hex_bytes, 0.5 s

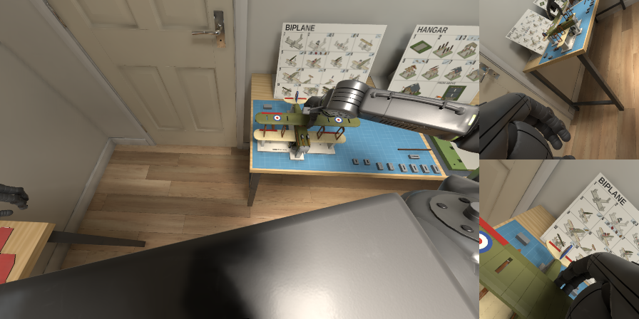R 235 460 405, -1 100 0, 4 0 100, 49, tips 13 10 105, 20 71 106, 5 71 105, -8 35 47, -18 35 43. L -491 381 84, 0 100 0, -74 0 -68, 14, tips 12 -26 104, 20 -53 105, 5 -53 105, -8 -34 55, -18 -33 50. Base. Head -12 62. Camera 1424, 0 88 47, 100 0 0

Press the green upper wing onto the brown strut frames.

8117FA80C80080080093C8008008008008008008008008008008008008008008007FB7FD802800800800D51800800800800800800800800800800800800800800800800800800800800
